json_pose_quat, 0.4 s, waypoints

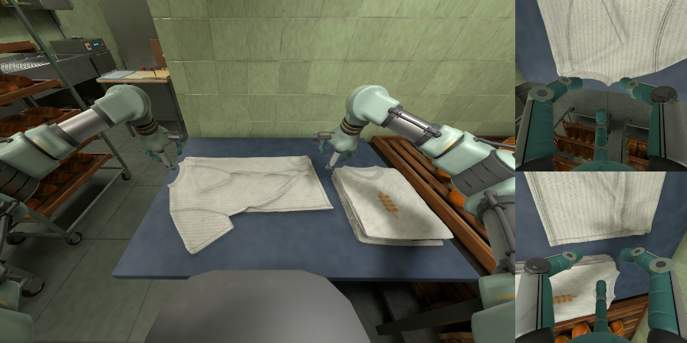R 607 -270 171, 26 0 -96, 85 -47 23, 63, tips 0 -39 146, 34 20 146, -34 20 147. L 605 320 171, 26 0 -97, -85 -47 -23, 62, tips 0 39 147, 34 -20 147, -34 -19 147. Base. Head 0 42. Camera 111 0 561, 74 0 -67, 0 -100 0
{"right": {"position": [0.607, -0.270, 0.171], "rotation": [0.069, 0.850, 0.509, 0.114], "gripper": 0.063, "thumb": [0.000, -0.039, 0.146], "index": [0.034, 0.020, 0.146], "middle": [-0.034, 0.020, 0.147]}, "left": {"position": [0.605, 0.320, 0.171], "rotation": [0.068, -0.851, 0.509, -0.111], "gripper": 0.062, "thumb": [0.000, 0.039, 0.147], "index": [0.034, -0.020, 0.147], "middle": [-0.034, -0.019, 0.147]}, "base": [0.000, 0.000, 0.000], "head": [0.000, 0.735]}

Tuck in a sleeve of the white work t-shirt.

{"right": {"position": [0.565, -0.269, 0.141], "rotation": [0.051, 0.727, 0.682, 0.055], "middle": [-0.035, 0.021, 0.147]}, "left": {"position": [0.515, 0.282, 0.157], "rotation": [0.051, -0.813, 0.576, -0.074], "thumb": [0.000, 0.039, 0.146], "index": [0.034, -0.020, 0.146]}}
